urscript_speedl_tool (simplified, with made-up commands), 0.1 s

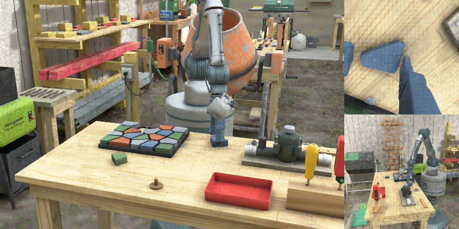R 184 588 1408, 3 98 -19, 17 -20 -96, 78. Base. Camera 625, 0 33 95, 100 1 0

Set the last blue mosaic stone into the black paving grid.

speedl(in_tool([0.000, -0.006, 0.009, 0.00, 0.00, 0.00]), a=5)
rq_move(33)
set_base([0.000, 0.000, 0.00])
